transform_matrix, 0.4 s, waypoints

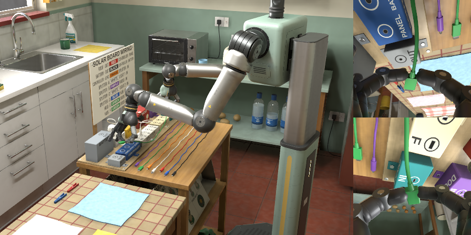R 662 -33 106, 22 -26 -94, 82 58 3, 10, tips 0 -14 127, 23 79 145, 0 13 130, -23 81 144. L 529 477 107, -2 33 -94, -99 10 6, 10, tips 0 15 129, 23 -79 145, 0 -13 131, -23 -78 145. Base. Camera -689 1783 947, 54 -76 -37, -81 -58 1
right matrix: -0.536 0.815 0.218 0.662 0.775 0.578 -0.256 -0.033 -0.335 0.031 -0.942 0.106; gripper: 0.010; thumb: 0.000 -0.014 0.127; index: 0.023 0.079 0.145; middle: 0.000 0.013 0.130; ring: -0.023 0.081 0.144
left matrix: -0.118 -0.993 -0.021 0.529 -0.937 0.105 0.335 0.477 -0.330 0.059 -0.942 0.107; gripper: 0.010; thumb: 0.000 0.015 0.129; index: 0.023 -0.079 0.145; middle: 0.000 -0.013 0.131; ring: -0.023 -0.078 0.145
base: 0.000 0.000 0.000

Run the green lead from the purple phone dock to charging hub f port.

right matrix: -0.379 0.891 0.249 0.640 0.891 0.424 -0.161 -0.032 -0.249 0.161 -0.955 0.112; gripper: 0.000; thumb: 0.000 -0.003 0.121; index: 0.023 0.078 0.145; middle: 0.000 -0.006 0.117
left matrix: 0.046 -0.996 0.071 0.512 -0.964 -0.026 0.263 0.437 -0.260 -0.081 -0.962 0.136; gripper: 0.000; thumb: 0.000 0.007 0.124; middle: 0.000 0.000 0.123; ring: -0.023 -0.077 0.145
